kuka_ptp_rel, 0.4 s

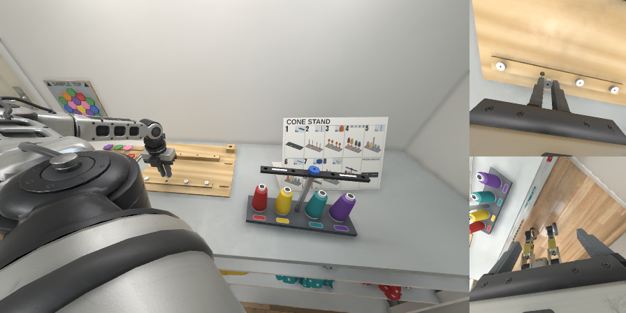R joints 125 42 -98 108 -60 97 -114, 374 -152 364, 0 0 -100, 0 -100 0, 110. L joints 83 114 -109 95 90 -64 24, 185 610 65, 0 1 -100, 69 -73 -1, 16. Torso joints 419. Base. Head 49 38. Camera 96 66 525, 51 60 -62, 76 -65 0

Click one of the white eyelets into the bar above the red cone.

R: PTP_REL {A1 0.16, A2 -0.11, A3 0.10, A4 -0.25, A5 0.18, A6 0.22, A7 -0.05}
L: PTP_REL {A1 -0.36, A2 -0.45, A3 10.51, A4 13.59, A5 -2.40, A6 -10.52, A7 14.07}
L: GRIP(0.0)
SET_torso({t1 -1.9})
